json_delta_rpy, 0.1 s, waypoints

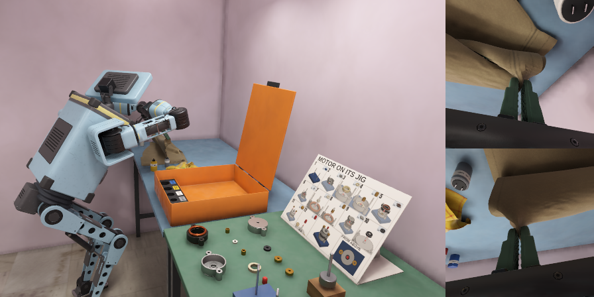R 502 -9 159, 51 -13 -85, 23 97 -1, 6. L 623 361 100, 44 -8 -89, 19 98 0, 6. Base. Camera -457 -1623 642, 63 72 -28, 76 -65 5

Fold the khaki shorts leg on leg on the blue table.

{"right": {"position": {"x": -4.7, "y": 7.7, "z": 0.2}, "rotation": {"roll": 0.0, "pitch": 0.0, "yaw": 0.1}, "grip": 0.06}, "left": {"position": {"x": -3.0, "y": 7.6, "z": 0.0}, "rotation": {"roll": 0.0, "pitch": 0.2, "yaw": 0.2}}, "base": {"forward": 4.1, "left": -4.4, "turn_left": -0.1}}
